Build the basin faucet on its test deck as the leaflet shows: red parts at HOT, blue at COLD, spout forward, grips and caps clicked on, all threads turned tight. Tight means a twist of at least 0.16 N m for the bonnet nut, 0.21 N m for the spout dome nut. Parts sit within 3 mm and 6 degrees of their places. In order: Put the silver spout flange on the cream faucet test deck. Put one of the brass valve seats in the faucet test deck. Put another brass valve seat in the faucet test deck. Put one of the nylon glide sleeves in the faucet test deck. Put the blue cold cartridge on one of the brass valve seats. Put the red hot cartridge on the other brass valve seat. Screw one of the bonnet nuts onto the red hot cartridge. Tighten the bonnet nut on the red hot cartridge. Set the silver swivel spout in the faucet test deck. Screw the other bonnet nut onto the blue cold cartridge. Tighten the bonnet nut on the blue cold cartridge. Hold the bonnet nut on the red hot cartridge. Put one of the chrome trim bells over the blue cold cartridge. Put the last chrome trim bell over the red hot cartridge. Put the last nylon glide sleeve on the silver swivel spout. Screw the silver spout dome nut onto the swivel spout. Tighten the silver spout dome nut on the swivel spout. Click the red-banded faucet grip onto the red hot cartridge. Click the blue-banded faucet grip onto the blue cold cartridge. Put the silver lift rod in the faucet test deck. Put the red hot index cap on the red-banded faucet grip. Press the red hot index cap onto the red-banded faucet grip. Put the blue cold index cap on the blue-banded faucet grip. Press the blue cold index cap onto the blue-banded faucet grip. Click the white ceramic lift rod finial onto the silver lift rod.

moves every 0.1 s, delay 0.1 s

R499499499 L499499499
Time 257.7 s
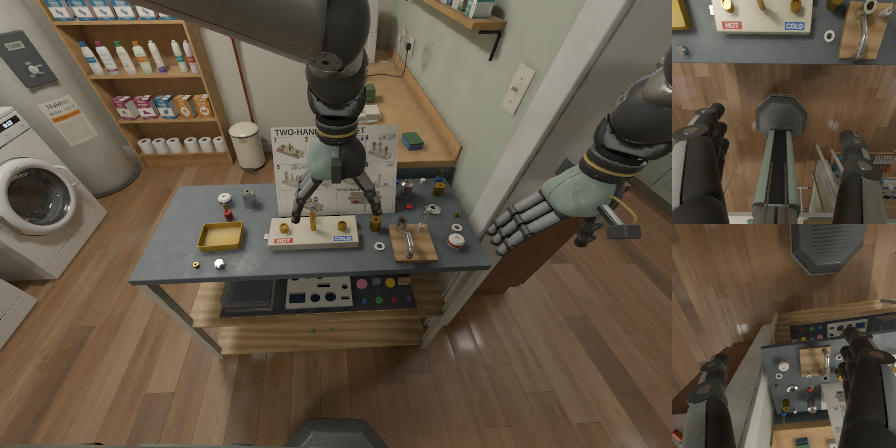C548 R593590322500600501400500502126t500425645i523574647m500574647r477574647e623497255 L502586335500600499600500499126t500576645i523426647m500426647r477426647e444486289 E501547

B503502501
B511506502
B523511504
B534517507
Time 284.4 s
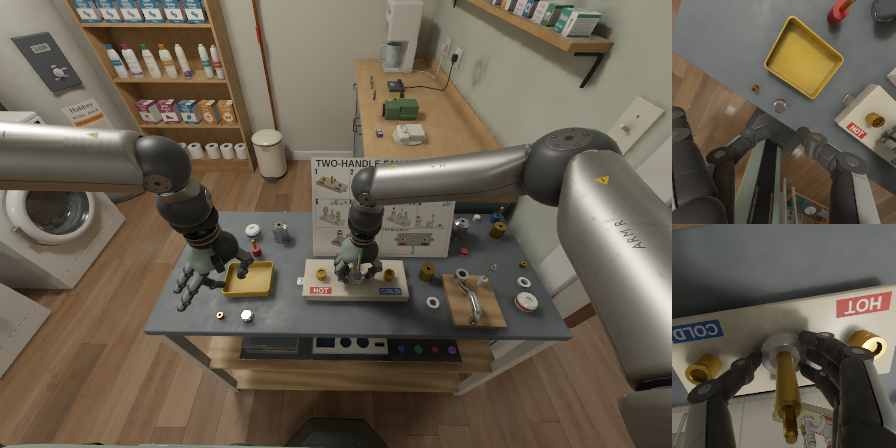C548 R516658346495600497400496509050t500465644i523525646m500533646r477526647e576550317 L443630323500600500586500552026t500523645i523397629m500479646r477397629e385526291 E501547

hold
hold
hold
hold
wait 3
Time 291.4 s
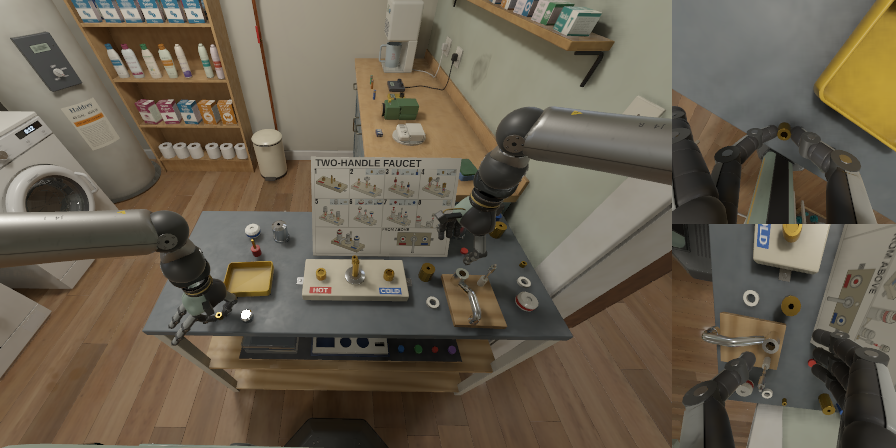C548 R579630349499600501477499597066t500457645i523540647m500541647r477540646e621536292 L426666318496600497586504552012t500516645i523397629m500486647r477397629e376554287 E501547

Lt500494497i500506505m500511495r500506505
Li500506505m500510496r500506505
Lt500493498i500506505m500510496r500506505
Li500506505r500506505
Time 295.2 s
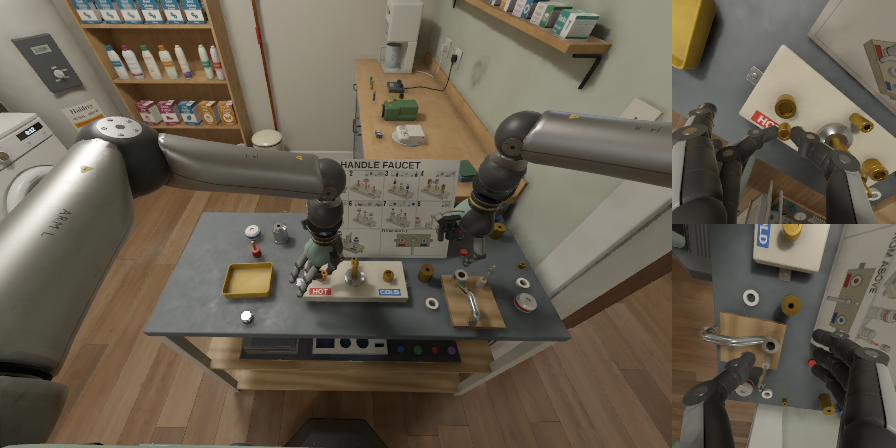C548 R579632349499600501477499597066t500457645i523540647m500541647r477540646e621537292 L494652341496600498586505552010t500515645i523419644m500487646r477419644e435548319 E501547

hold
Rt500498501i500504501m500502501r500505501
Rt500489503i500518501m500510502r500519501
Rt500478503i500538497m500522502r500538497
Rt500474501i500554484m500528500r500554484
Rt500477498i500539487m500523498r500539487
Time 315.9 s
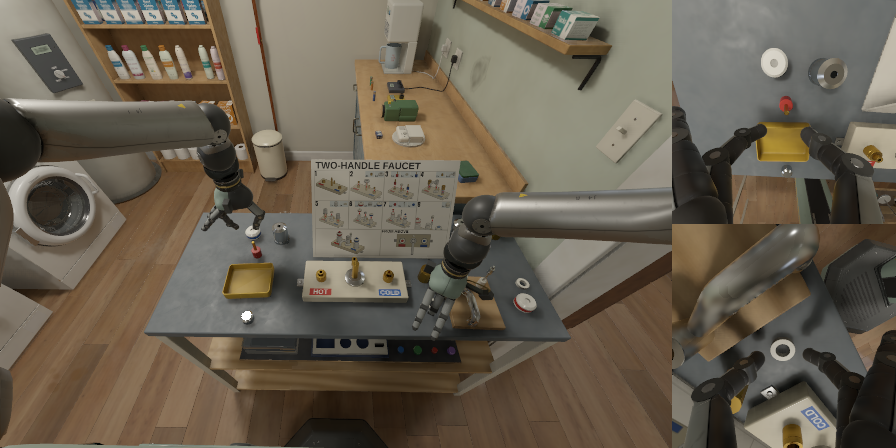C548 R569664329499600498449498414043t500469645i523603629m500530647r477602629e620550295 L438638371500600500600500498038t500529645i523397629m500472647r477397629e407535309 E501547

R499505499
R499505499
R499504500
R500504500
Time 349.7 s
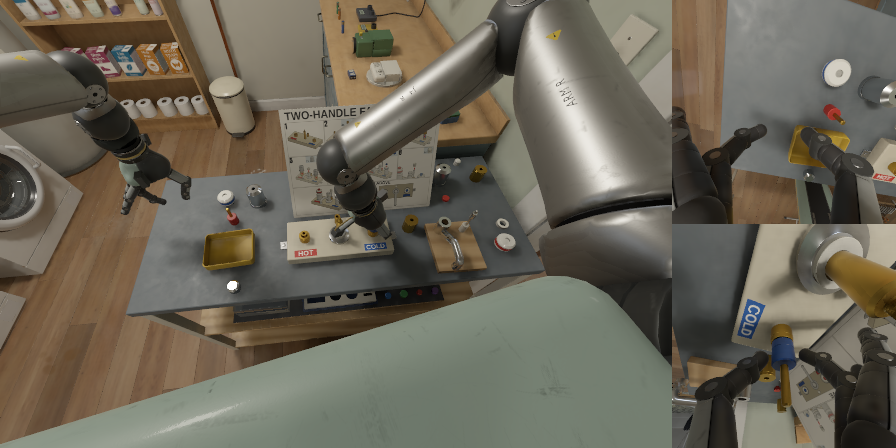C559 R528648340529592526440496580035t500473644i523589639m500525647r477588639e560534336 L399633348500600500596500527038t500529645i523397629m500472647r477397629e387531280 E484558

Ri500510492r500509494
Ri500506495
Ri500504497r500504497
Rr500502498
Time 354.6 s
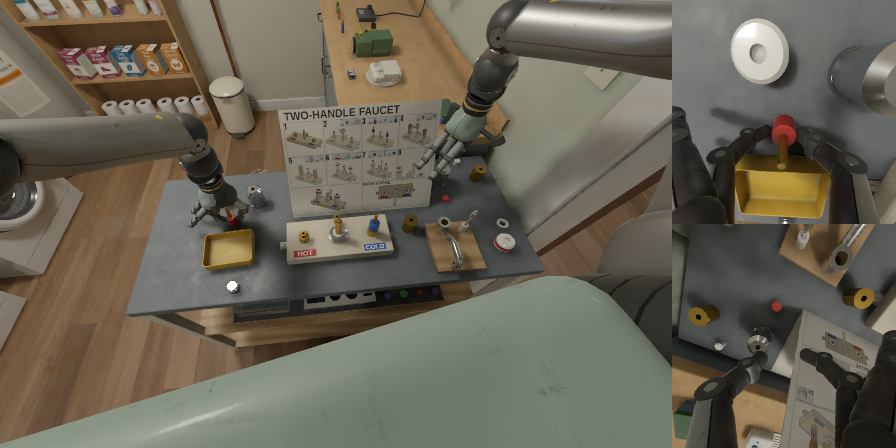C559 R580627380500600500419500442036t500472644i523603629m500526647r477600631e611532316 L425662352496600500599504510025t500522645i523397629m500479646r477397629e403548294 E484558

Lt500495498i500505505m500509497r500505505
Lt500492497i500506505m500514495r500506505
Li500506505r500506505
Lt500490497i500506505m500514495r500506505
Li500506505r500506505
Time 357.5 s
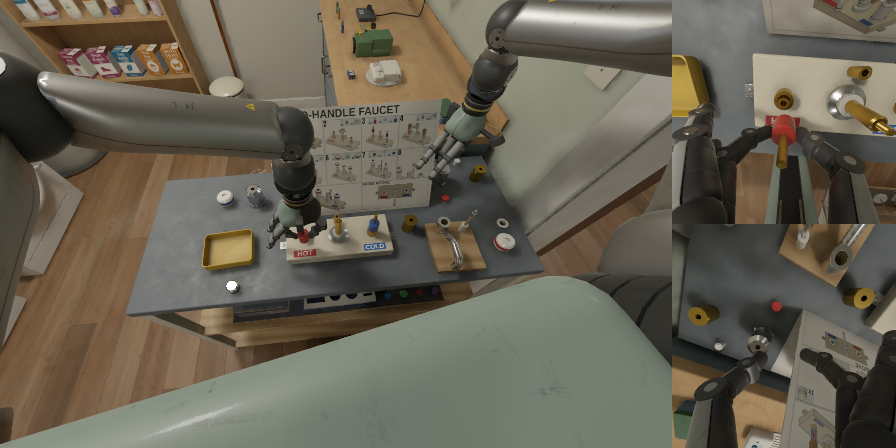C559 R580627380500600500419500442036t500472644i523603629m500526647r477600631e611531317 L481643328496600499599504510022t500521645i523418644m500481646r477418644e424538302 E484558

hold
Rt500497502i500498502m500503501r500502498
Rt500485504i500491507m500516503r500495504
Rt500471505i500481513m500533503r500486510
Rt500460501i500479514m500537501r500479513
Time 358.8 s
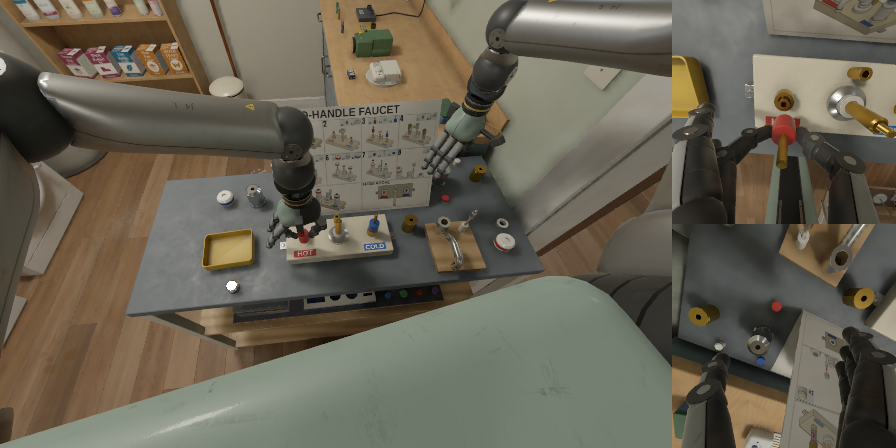C559 R580627380500600500419500442126t500427645i523572647m500571647r477570648e611531317 L481643328496600499599504510022t500521645i523418644m500481646r477418644e424538302 E484558

Rt500510500i500489500m500489500r500492499 L498499504
Rt500509499i500490499m500490499r500490499 L498499504
Rt500508499i500490499m500490499r500490499 L498499504
Rt500506500i500489500m500490500r500489500 L499499504501499500500
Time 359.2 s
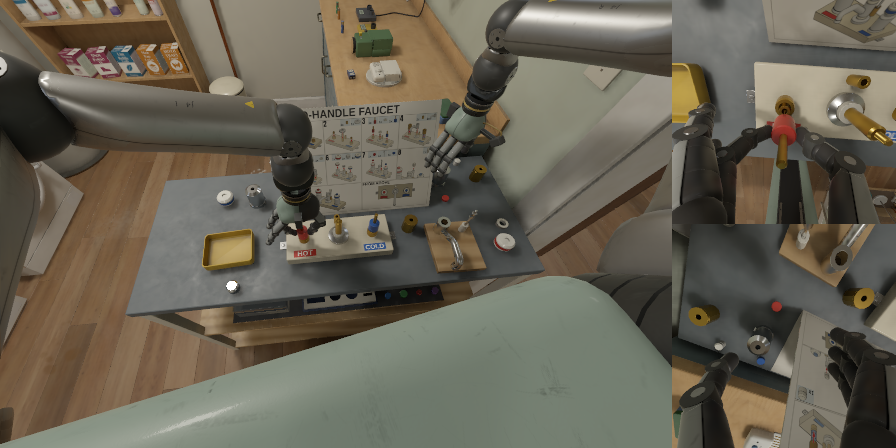C559 R580627380500600500419500442102t500438645i523558647m500558647r477559647e611531317 L481643330496600500599504510022t500521645i523418644m500481646r477418644e424538302 E484558

Rt500506500i500489500m500489500r500489500 L499499504
Rt500507499i500488500m500488500r500489500 L498500504
Rt500508499i500488500m500488500r500488500 L498502503
Rt500509499i500488500m500488500r500488500 L499504501
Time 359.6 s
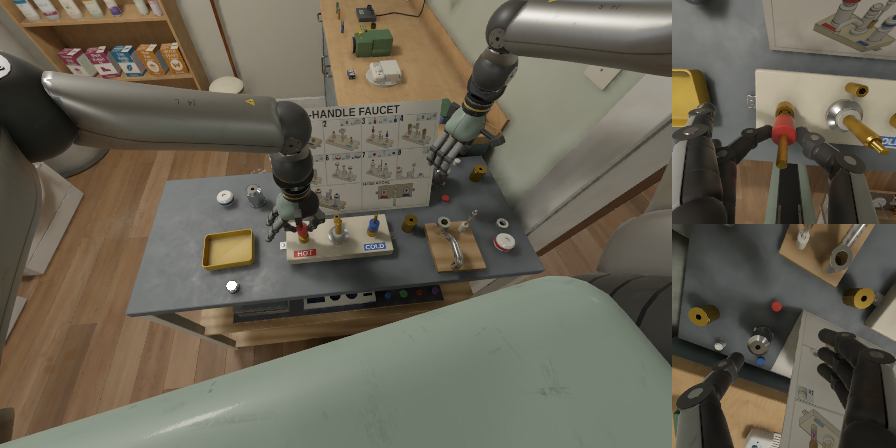C559 R580627380500600500419500442083t500445645i523545646m500545647r477546647e611531317 L480643333496600500599504511022t500521645i523418644m500481646r477418644e424538302 E484558

Rt500509500i500489500m500489500r500488500 L499504500
Rt500510500i500495500m500495500r500495500 L499504499
Rt500511500i500496500m500495500r500495500 L499505499
Rt500510500 L500505499
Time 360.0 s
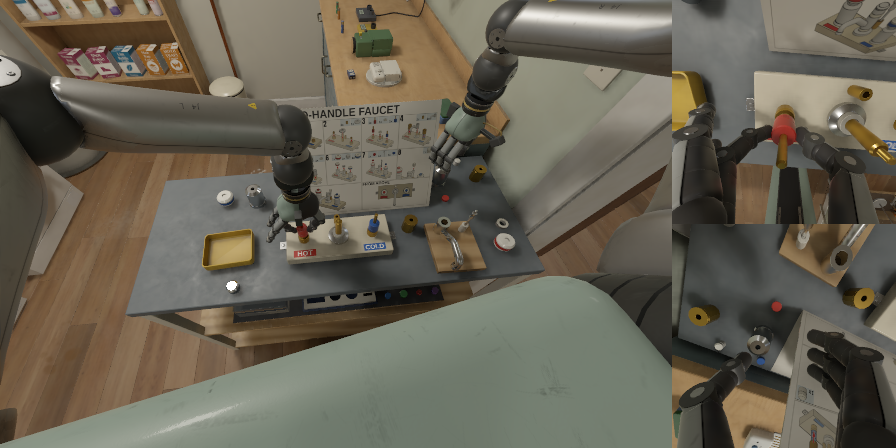C559 R580627380500600500419500442063t500454645i523535646m500535647r477535647e611531316 L480646333496600500599504510022t500521645i523418644m500481646r477418644e425539302 E484558

Rt500510500i500498500m500498500 L500505498
Rt500503500i500497500m500497500r500497500 L499504498
Ri500499500m500499500r500499500 L499504498
Rt500502500 L499505499
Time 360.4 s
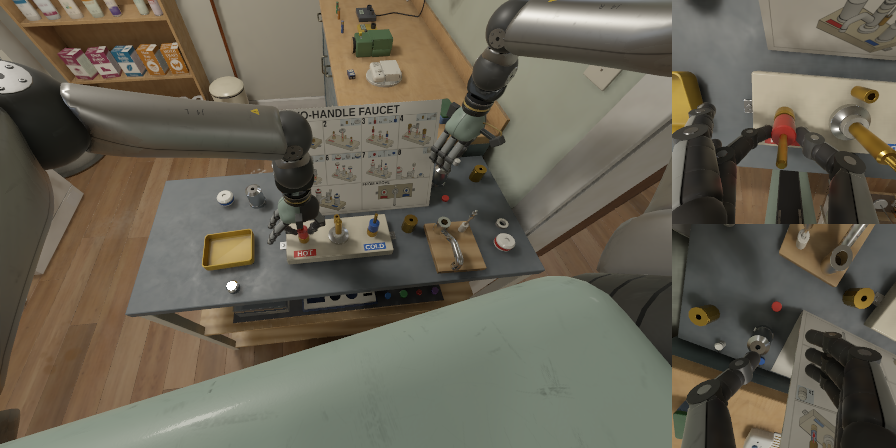C559 R580627380500600500419500442051t500463645i523532647m500532647r477532647e611531316 L480648333496600500599504510022t500521645i523418644m500481646r477418644e425541302 E484558

Rt500503500i500499500m500499500r500499500 L499505499
Rt500507499i500497499m500497499r500497499 L499499499
Rt500502500i500501500m500501500r500501500
Rt500503500i500499500m500499500r500499500
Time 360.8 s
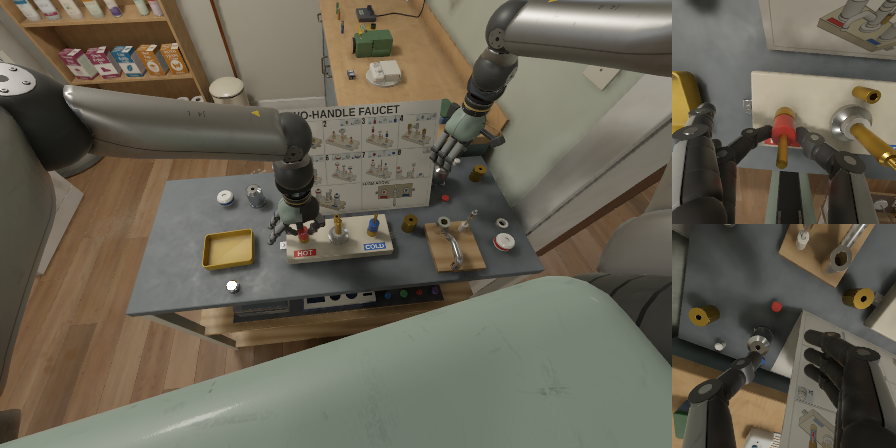C559 R580627380500600500419500442046t500466645i523531646m500530646r477530646e611531317 L480649333496600500599504510022t500520645i523418644m500481646r477418644e425541303 E484558

Rt500506499i500498500m500498500r500498500
Rt500510498i500495499m500496499r500496499
Rm500496499r500496499
Rt500496501i500503500m500503500r500503500 Lt500493498m500511497
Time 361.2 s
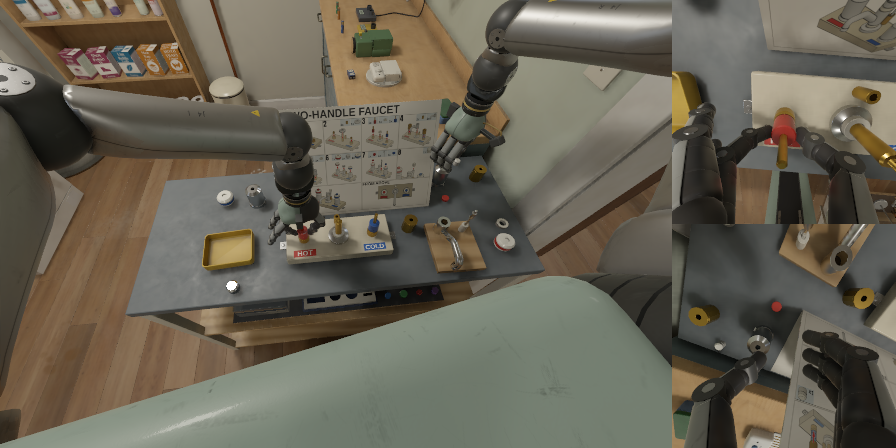C559 R580627380500600500419500442038t500472644i523528646m500528646r477528646e611531317 L480649333496600500599504510022t500520645i523418644m500481646r477418644e425541303 E484558

Ri500505501 Lt500498499m500503499
Lt500501500m500499500
hold
Lt500501500m500499500
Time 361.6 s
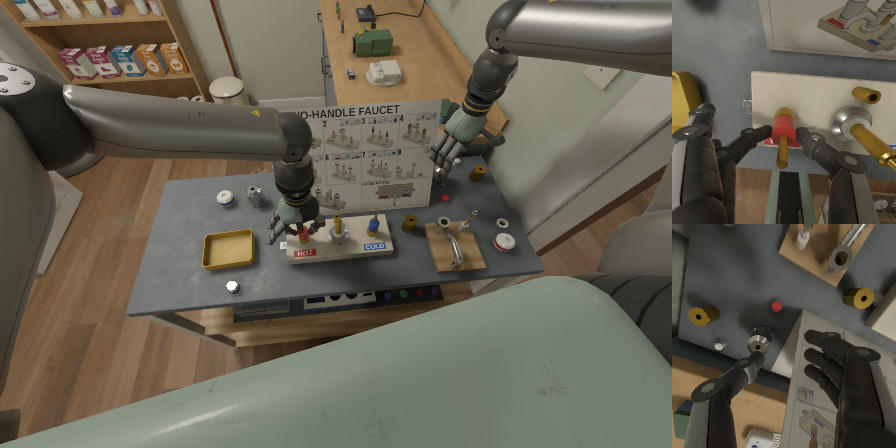C559 R580627380500600500419500442046t500468645i523532647m500531646r477531646e611531317 L480649333496600500599504510025t500522645i523418644m500479646r477418644e425541302 E484558

Lt500501500
Rt500499500 Lt500504500m500497500
Lt500506500i500492495m500495500r500492495
Li500488493r500488493
Li500485490r500485490
Lt500501500i500489492r500489492
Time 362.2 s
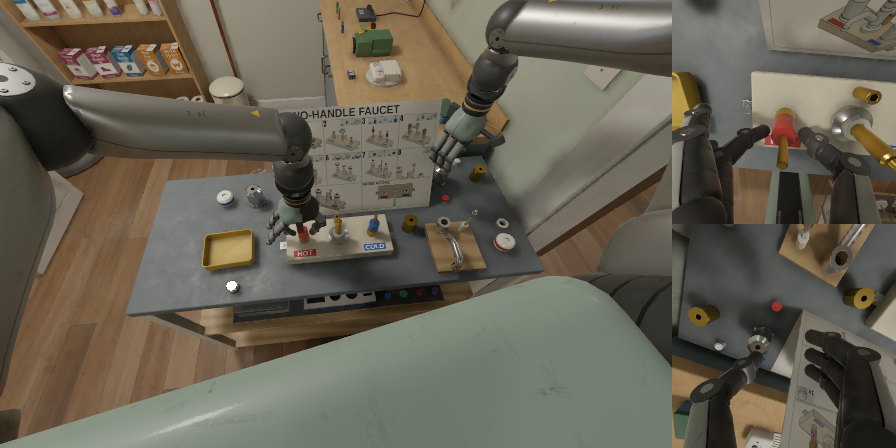C559 R580627380500600500419500442047t500467645i523532647m500532646r477532646e611531317 L480649333496600500599504510034t500527645i523412640m500475646r477412640e425541302 E484558

Li500492494r500492494
Li500494495r500494495
Li500496496r500496496
hold
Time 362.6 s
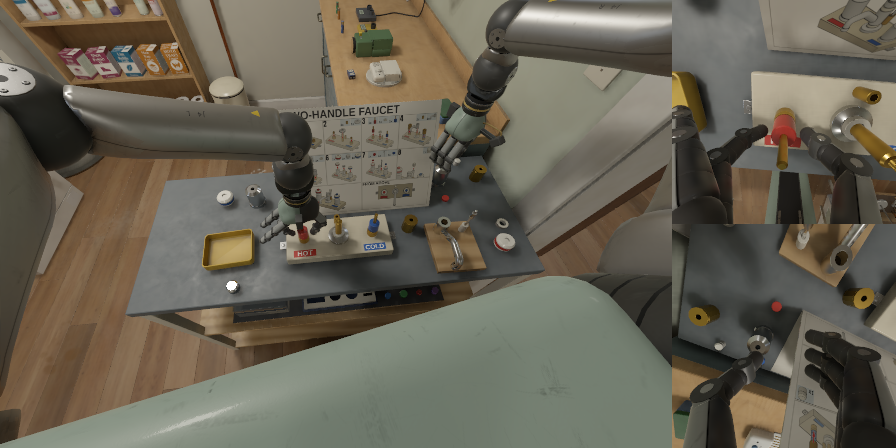C559 R580627380500600500419500442047t500467645i523532647m500532646r477532646e611531317 L480649333496600500599504510036t500528645i523400632m500474646r477400632e425541302 E484558

R500499499500497500500 L500497499i500498498r500498498
R505501501500484500500 L500490498i500496496r500496496
R510504503500471500500 L499482498i500496496r500496496
R515507505500465501500 L498472499
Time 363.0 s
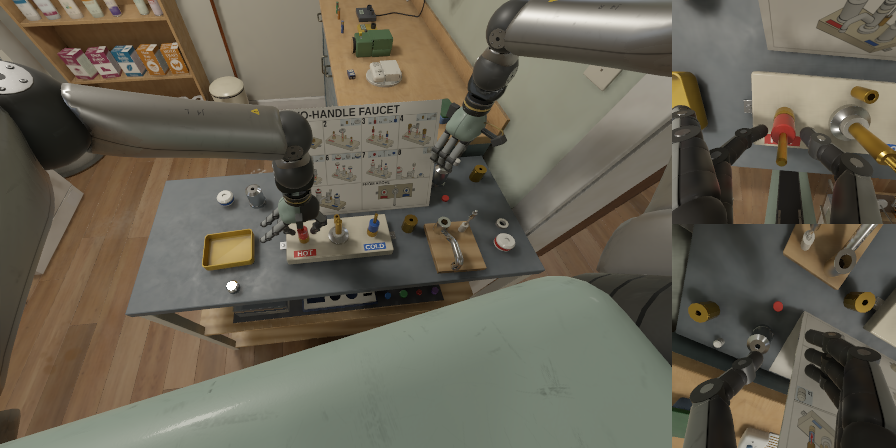C559 R581627380500600500425500434047t500467645i523532647m500532646r477532646e611531317 L480647333496600500599504510036t500528645i523401632m500474646r477401632e425540302 E484558

R519509507499464501500e496508505 L496464502500501501500i500496496r500496496
R522510508500463500500e496512506 L491459509500502500500i500496496r500496496
R524512509500461500500e495512506 L484461517500504500500i500496496r500496496e498466492
R525512510500459500500e493513508 L475475527500505499500e499474493
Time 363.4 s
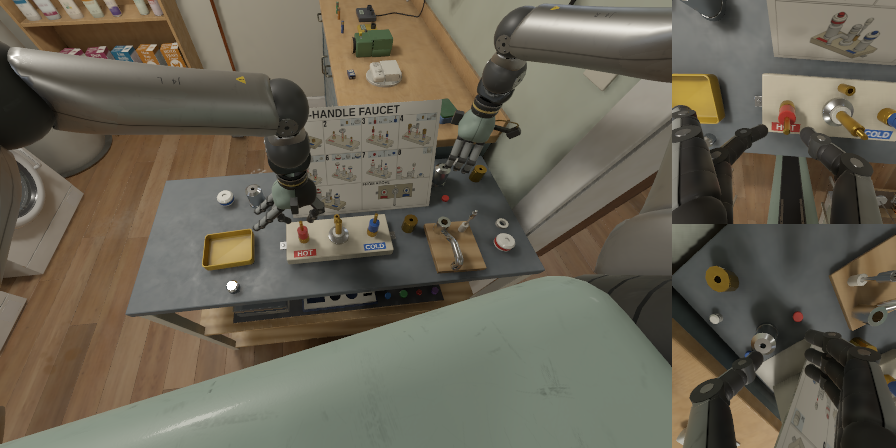C559 R589631384500600499469498405047t500466645i523532647m500532646r477532646e610534318 L478633335496600501600504509036t500528645i523401633m500474646r477401633e423531300 E484558

R525512510500458500500e491512509 L470490533500505499500
R526513510499458500500e489514510 L466499536500505499500
R526512511499458500500e488516511 L463502536500505500500i500496496r500496496
R526513510500458500500e487517510 L463505534500506500500e500512503
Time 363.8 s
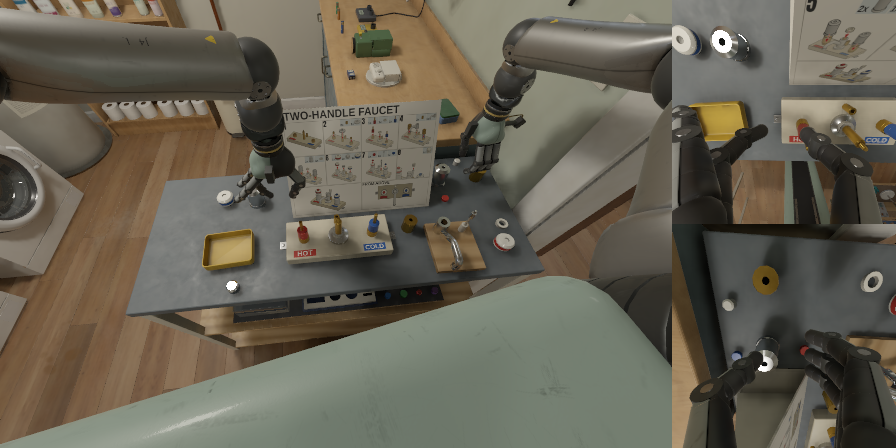C559 R601637389500600497530497405047t500466645i523532647m500532646r477532646e607539321 L466627349497600501600503502036t500528645i523402633m500474646r477402633e421525298 E484558

R524512508500459500500e488516511 L463506531500506499500
R522512507500461499500e485517511 L464508527500506499500
R518511506500464499500e484518511 L467507524501506500500i500496496r500496496
R516511505500467499500e485517509 L472507520501505500500
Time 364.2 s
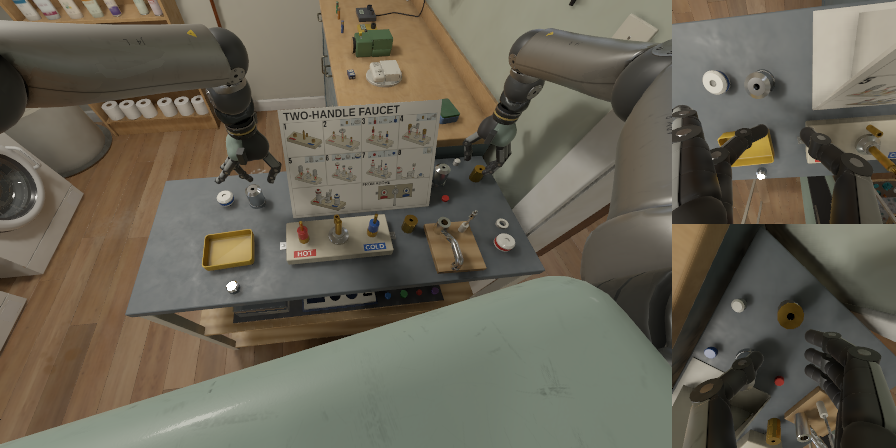C559 R612643393502600497579497439047t500466645i523532647m500532646r477532646e603545324 L451629363499600500600501493036t500528645i523402633m500474646r477402633e421529299 E484558

R512511503501471500500e489513506 L477505516501505500500
R508509501501479500500e492510504 L482505510500505500500
R504506500501487499500e493507503 L488502507500504499500i500494494r500494494
R501504498500493499500e493507504 L494502502500503499500
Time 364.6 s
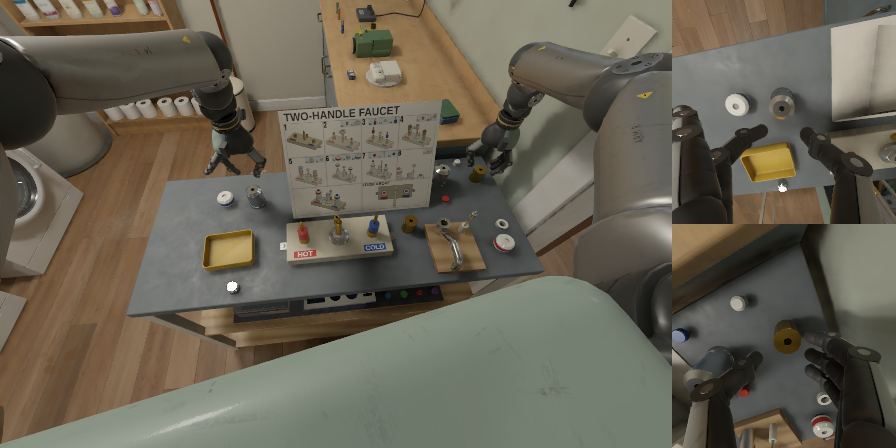C559 R617649395503600499597497476047t500466645i523532647m500532646r477532646e600551326 L441633371499600500599501485036t500528645i523402633m500474646r477402633e424533301 E484558

hold
Li500496496r500496496
hold
hold
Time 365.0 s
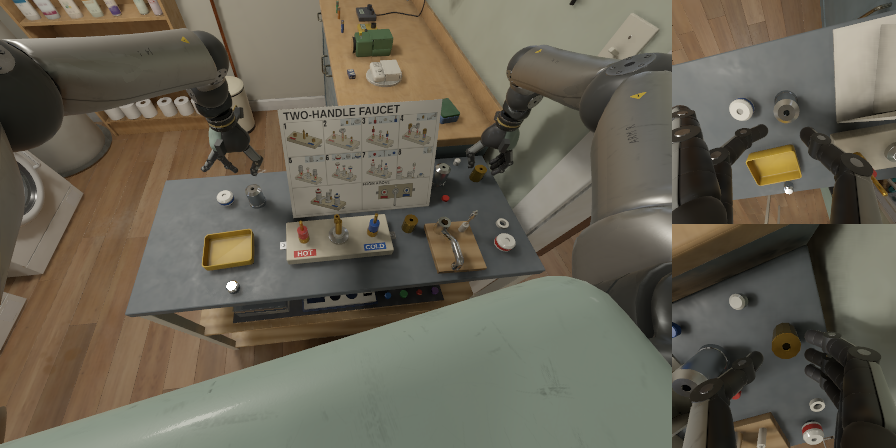C559 R618650395504600499598496483047t500466645i523532647m500532646r477532646e599551326 L439633372500600500598500482036t500528645i523401632m500474646r477401632e425534301 E484558

hold
R498498497
Li500496496r500496496
R498497496
hold
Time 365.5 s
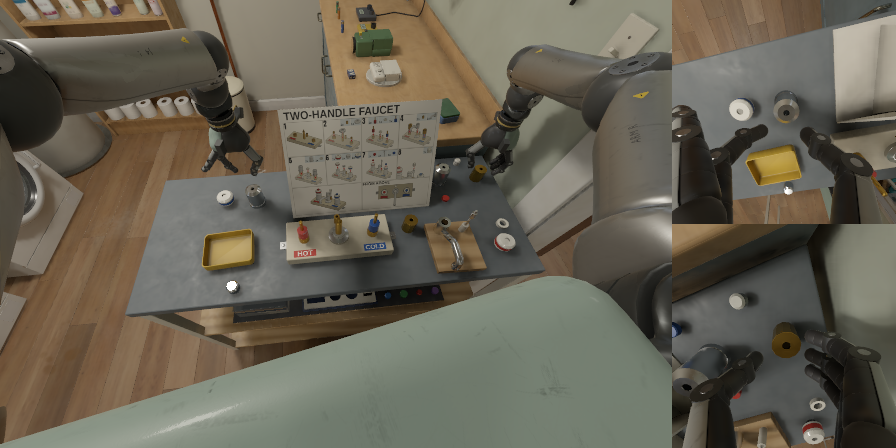C559 R618650395504600499598496482047t500466645i523532647m500532646r477532646e600550326 L439633372500600500598500482036t500528645i523402633m500474646r477402633e424534301 E484558

hold
R499499498 Li500496496r500496496
R500502499
R500506501
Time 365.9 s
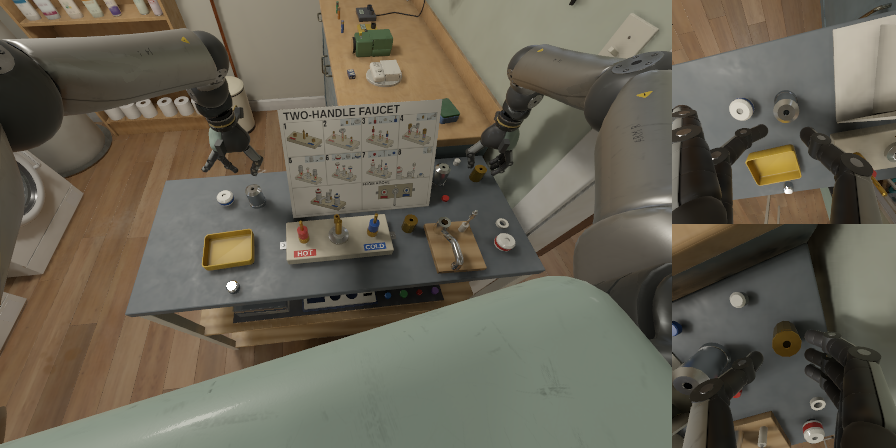C559 R617650395504600499598496482047t500466645i523532647m500532646r477532646e600550326 L439633372500600500598500482036t500528645i523402633m500474646r477402633e424534301 E484558

R500510501
R500512500 Li500496496r500496496
R500511498
R500508497
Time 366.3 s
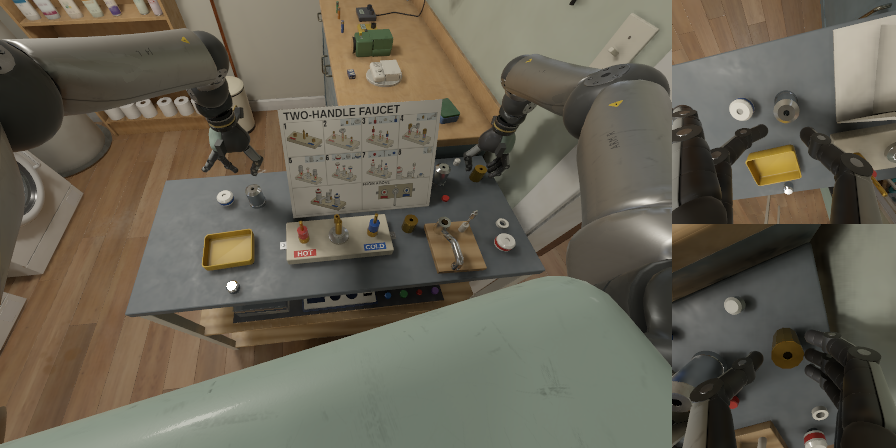C559 R618655396504600499598496483047t500466645i523532647m500532646r477532646e597554327 L439633372500600500598500482036t500528645i523402633m500474646r477402633e425534301 E484558

R499504497
R499501497 Li500496496r500496496
hold
hold
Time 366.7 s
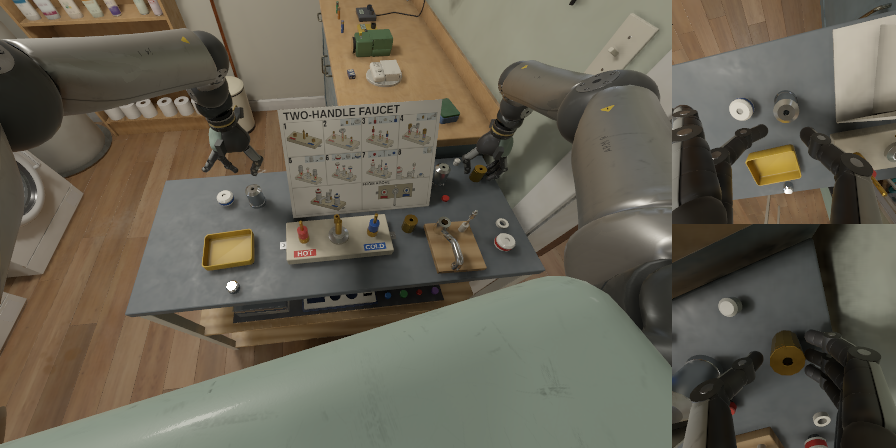C559 R618657396504600499598496482047t500466645i523532647m500532646r477532646e596556328 L439633372500600500598500482036t500528645i523403634m500474646r477403634e424534301 E484558

Rt500503500i500497500m500497500r500497500
Rt500507500i500493500m500494500r500494500
Rt500510500i500490500m500491500r500491500 Li500496496r500496496
Rt500505500i500497500m500497500r500497500
Rt500504499
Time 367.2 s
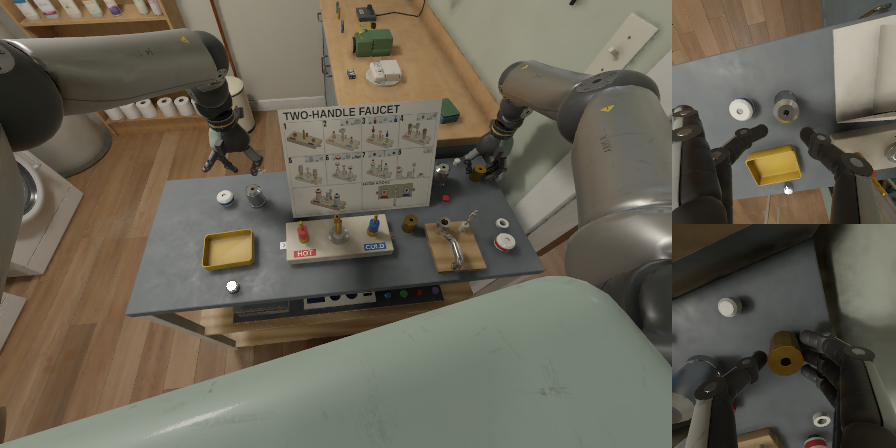C559 R618657396504600499598496482036t500473645i523525647m500526646r477525646e596556328 L439633372500600500598500482036t500528645i523403634m500474646r477403634e424534301 E484558

Rt500512496i500497499m500495499r500497499
Rt500521491i500491497m500489497r500491497 Li500496497
Rt500521491i500490496m500488496r500490497 Lr500496497
Rt500521492i500488497m500480495r500488497
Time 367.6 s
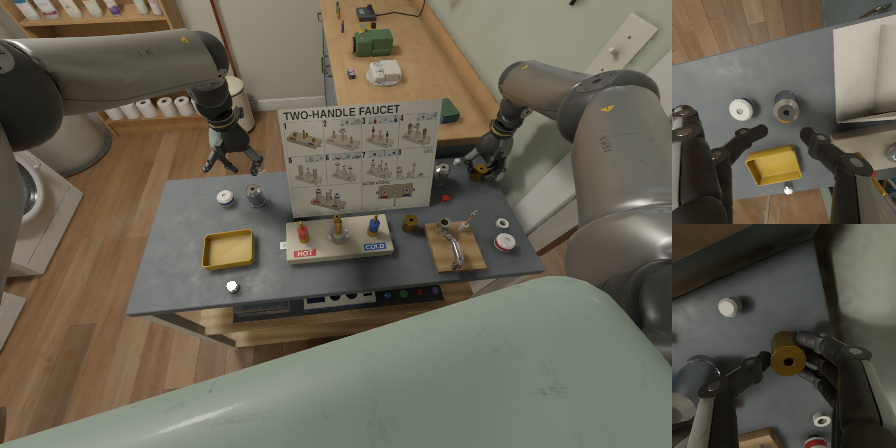C559 R618657396504600499598496482032t500479643i523521645m500529647r477521645e596556328 L439633372500600500598500482036t500528645i523402634m500474646r477403634e424534301 E484558

Rm500476494 Li500496496
Rt500515495r500496500 Lr500496496
Rt500510497i500494499m500478494r500501501 Li500496497
Ri500495499m500480494r500503501 Lr500496497
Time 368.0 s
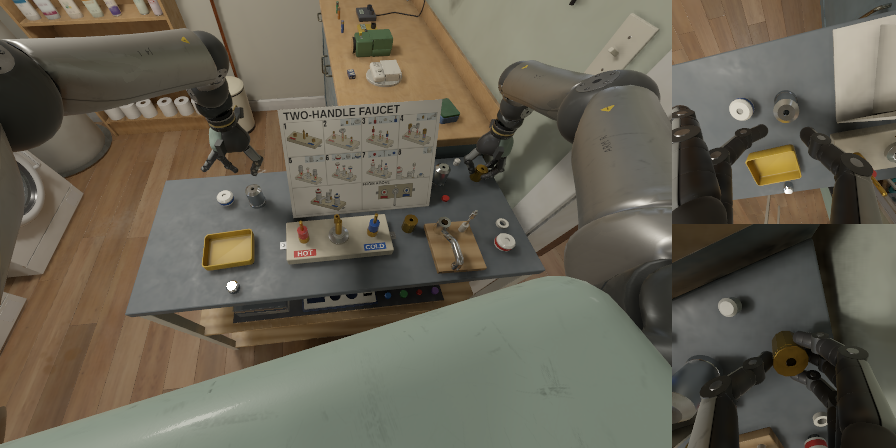C559 R618657396504600499598496482031t500480643i523519645m500529647r477512643e596556328 L439633372500600500598500482036t500528645i523401632m500474646r477400632e424534301 E484558

R498495497500499500500t500510497i500497499m500482495r500503501
R495489496500496500500t500510497 Li500499499
R491482492500493500500t500510497i500498500m500483496r500502501 Lr500499499
R483476486501491500500t500510497
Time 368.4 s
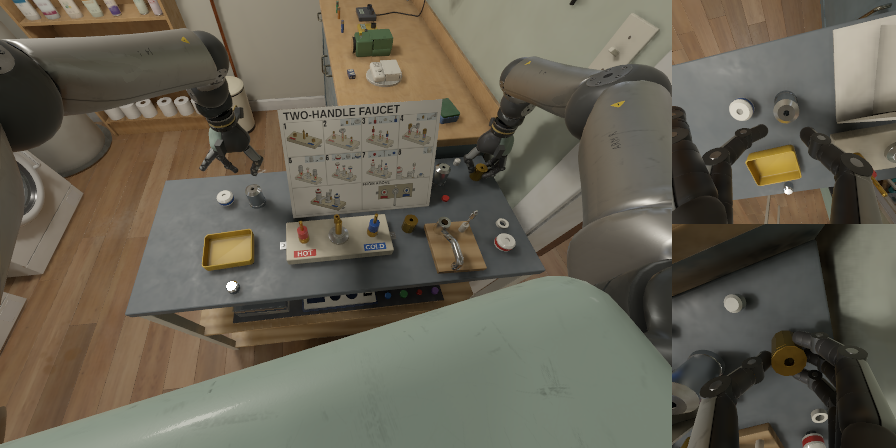C559 R617654395504600499599496486032t500478644i523519645m500528647r477515644e597554327 L439633372500600500598500482036t500528645i523397629m500474646r477397629e424534301 E484558

R474471480500490500500i500498499
R467467476500489500500t500512496i500497499m500483495r500499500
R462466474500488500500t500514495i500496498m500482495
R459468473500487500500r500498499 L499500498
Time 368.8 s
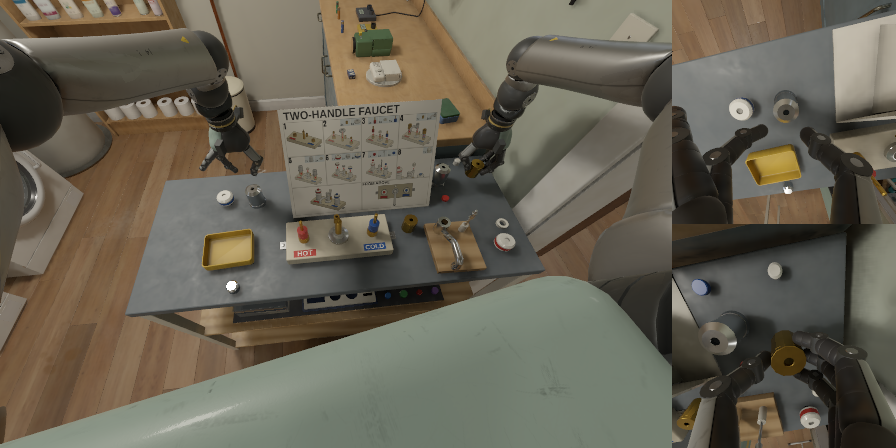C559 R605642388505600501600495502032t500478644i523518645m500528647r477516645e609542320 L439633372500600500598500482036t500528645i523398629m500474646r477398629e424534301 E484558

R458471474499486501500t500515495i500495499m500480495r500497500
R456473474499486501500r500498499
R454476473499485500500
R453479474499485500500e495488502
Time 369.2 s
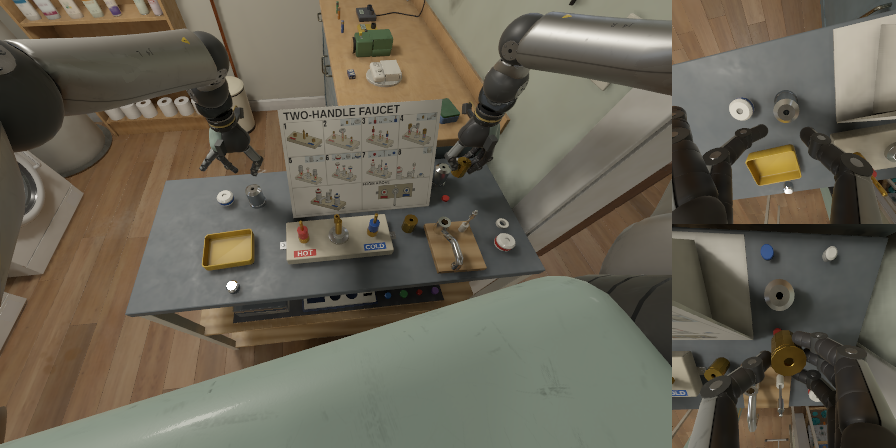C559 R587630377504600502597495523032t500479644i523518645m500528647r477513644e616536313 L439633372500600500598500482036t500528645i523398629m500474646r477398629e424534301 E484558

R452482474499485500500t500513496i500496499m500481495r500501501e491487505
R451486475499484500500t500512496i500497499e488489508
R450489475499484501500e484491511
R449491476499484501500t500511496m500482494r500501500e479491514
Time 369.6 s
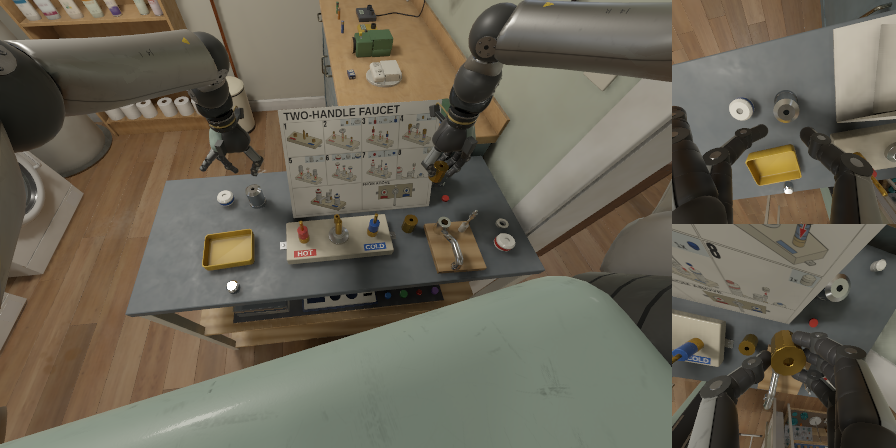C559 R567624366504600502589495545032t500478644i523518645m500528647r477514645e614531314 L439633372500600500598500482036t500528645i523398629m500474646r477398629e425534301 E484558

R449494476500484500500t500511497i500498499m500483495e475492516
R448496476500484500500t500510497e473493517
R448497476500484501500e470493517
R448498477499484501500e466494518
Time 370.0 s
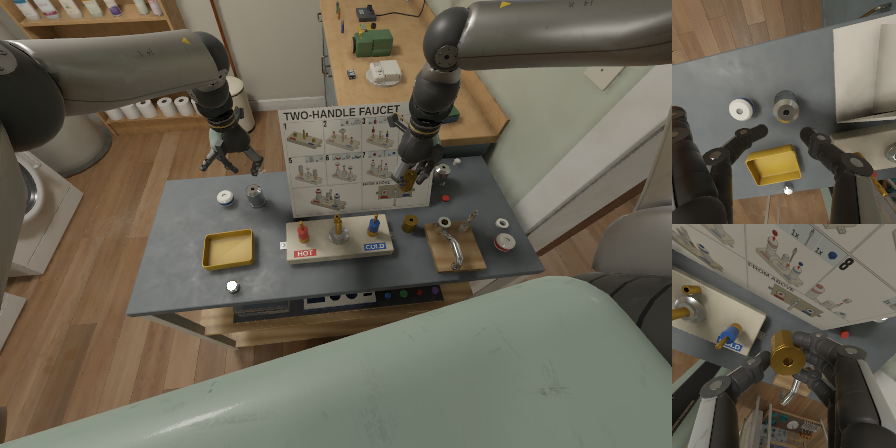C559 R545622357504600503576495565032t500478645i523518645m500527647r477515644e604527320 L439633372500600500598500482036t500528645i523398629m500474646r477398629e425534301 E484558

R448499477499485500500e463494518
R449499478500485500500e460493516
R448499477500485501500e454485512
R447499476500486501500e451485510
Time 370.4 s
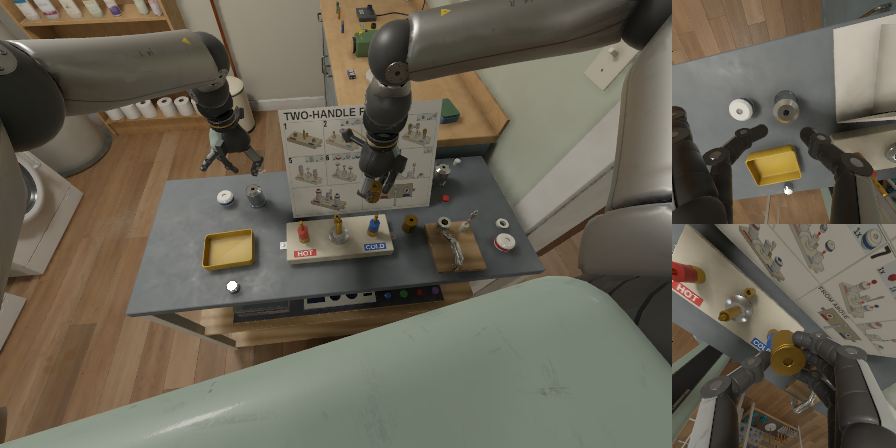C559 R522622347503600504559495581032t500478645i523518645m500527647r477515644e589524327 L439633372500600500598500482036t500528645i523398629m500474646r477398629e425534301 E484558

R449498478500486500500
R451499478500487500500
R454500480500487501500
R460501482500488501500
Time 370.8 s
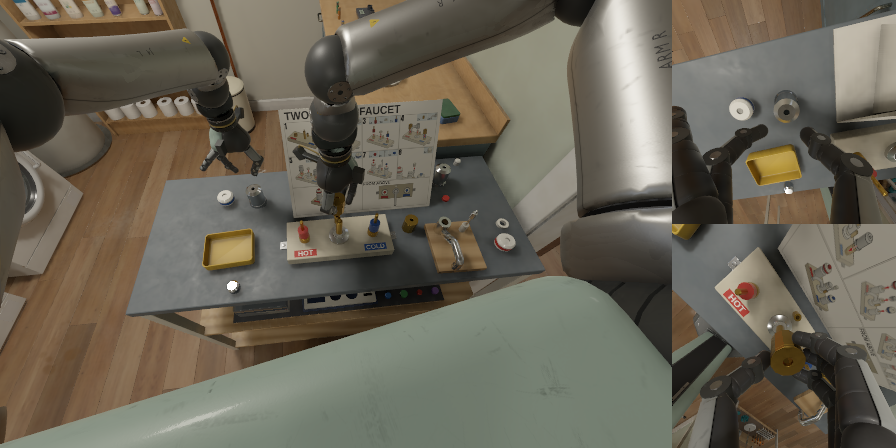C559 R501622338502600504541495591032t500478645i523518645m500527647r477515644e568519331 L440633372500600500598500482036t500528645i523398629m500474646r477398629e425534301 E484558

R466502485500489501500
R474504488500490500500
R481505491500491500500
R490506494500494501500
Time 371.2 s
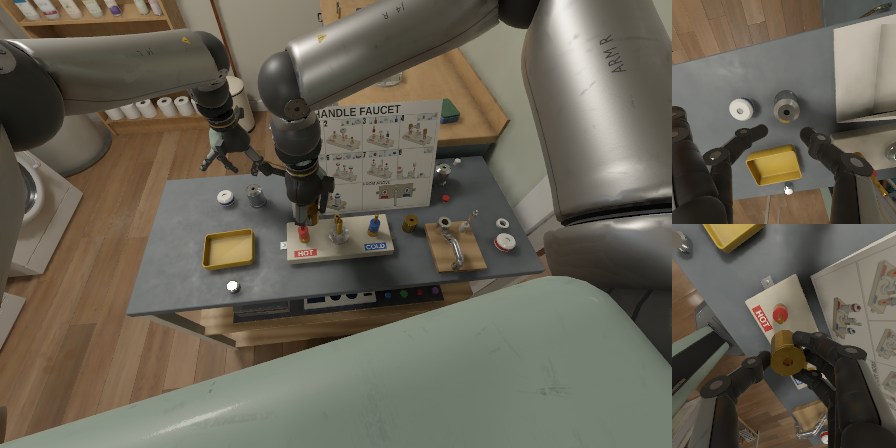C559 R487624332502600504525496597032t500478645i523518645m500527647r477515644e554520332 L440633372500600500598500482036t500528645i523398629m500474646r477398629e425534301 E484558

R496505497500497501500
hold
R500499499
hold
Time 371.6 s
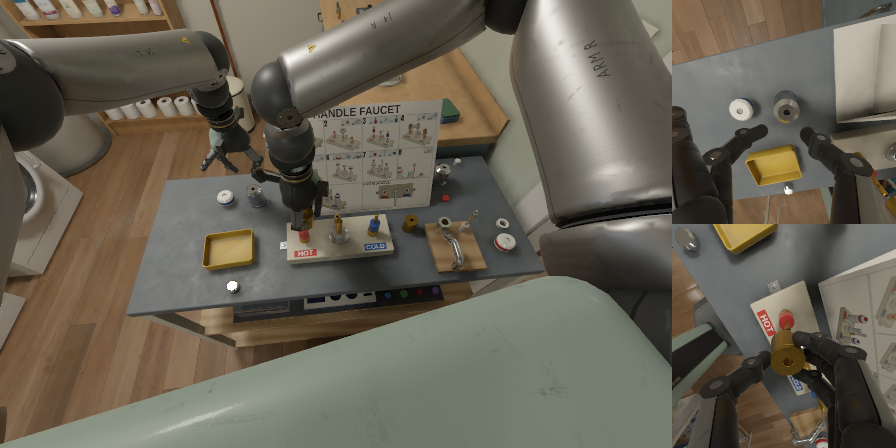C559 R485626332501600504521496598032t500478645i523518645m500527647r477515644e551521332 L440633372500600500598500482036t500528645i523398629m500474646r477398629e425534301 E484558

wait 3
R501499500
hold
R501500500
hold
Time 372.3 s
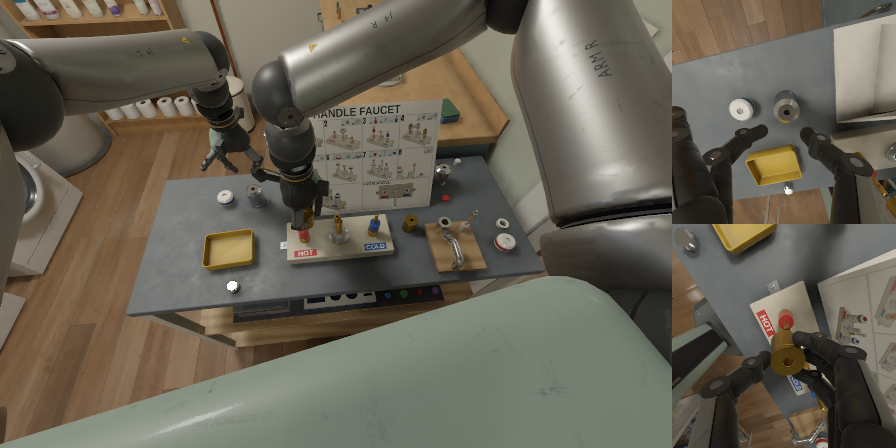C559 R485625332501600504521496598032t500478645i523518645m500527647r477515644e551521332 L440633372500600500598500482036t500528645i523398629m500474646r477398629e425534301 E484558

hold
Ri500499500m500482494
Lt500506502i500503503m500494502r500503503
Lt500521505i500512509m500479504r500512509
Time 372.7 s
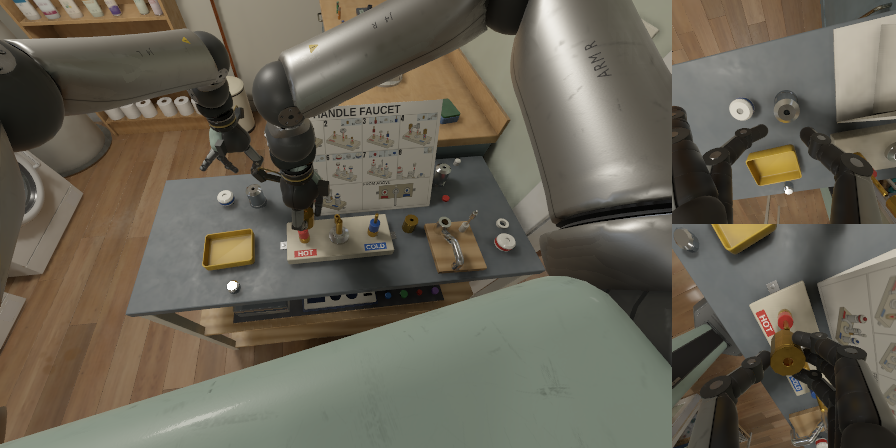C559 R485626332501600504521496598032t500477645i523518645m500527647r477515644e551521332 L440633372500600500598500482036t500528645i523398629m500474646r477398629e425534301 E484558

Lt500536503i500521514m500468503r500521514
Lt500541499i500524514m500460498r500524514
Li500518509m500470496r500518509
hold
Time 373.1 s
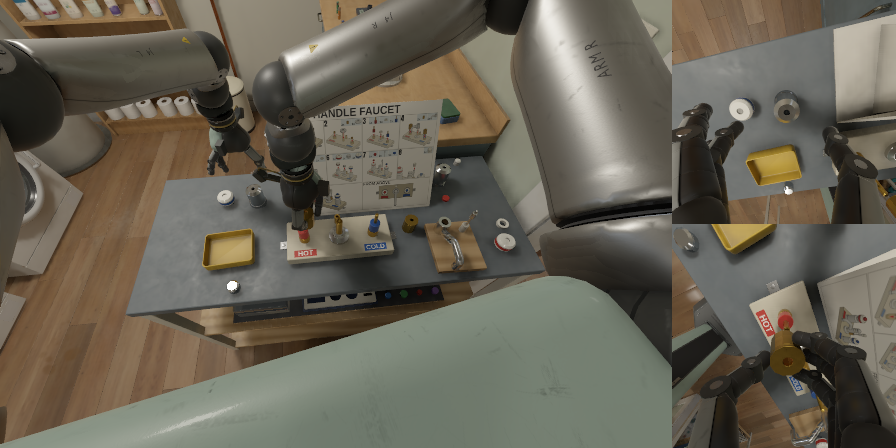C559 R485626332501600504521496598032t500477645i523518645m500527647r477515644e551521332 L440633372500600500598500482106t500562649i523419644m500438649r477419644e425534301 E484558

Lt500509497
Lt500505498
Lt500502499i500503501m500501500r500503501
R495498501501500499500 Lt500497499i500506501m500505500r500506501
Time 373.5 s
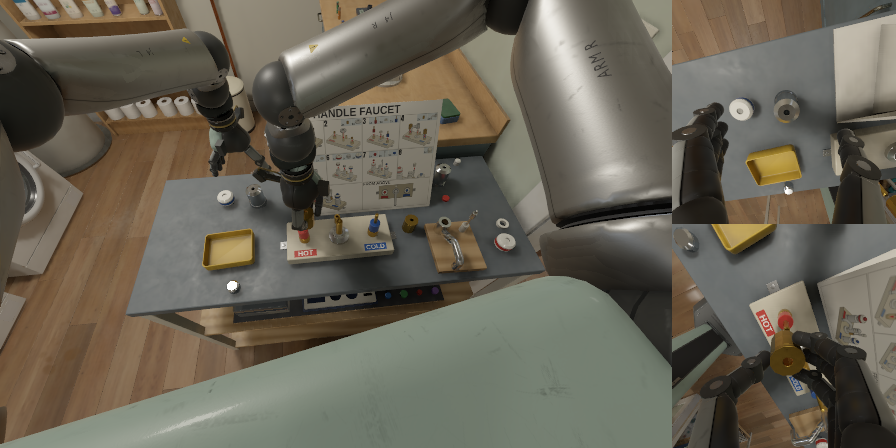C559 R485626332501600504521496598032t500477645i523518645m500527647r477515644e551521332 L440633372500600500598500482126t500574646i523425646m500427647r477425646e425534301 E484558

R490499503 Lt500493499i500509500m500508500r500509500
R490506502502500499500 Lt500491499i500511500m500510500r500511500
R493513502502500499500 Lt500490499i500511499m500510499r500511499
R497517500502499499500 Lt500492500i500510500m500511500r500510500
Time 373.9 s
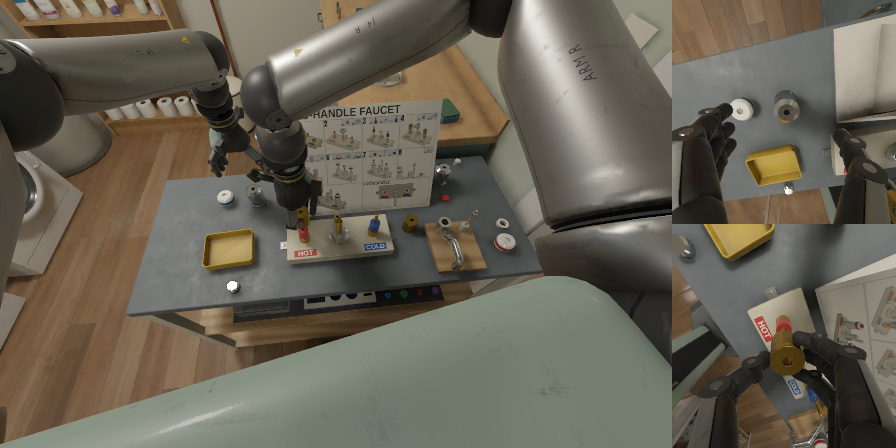C559 R482628333502600506521494598032t500477645i523518645m500527647r477515644e547522332 L440633372500600500598500482112t500566645i523437647m500437647r477437647e425534301 E484558

R500518499 Lt500493500i500510500m500511500r500510500
R501514498501500500500 Lt500493500i500511500m500511500r500511500
R500509499 Lt500493500i500512500m500512500r500512500
Lt500493500i500512500m500512500r500512500
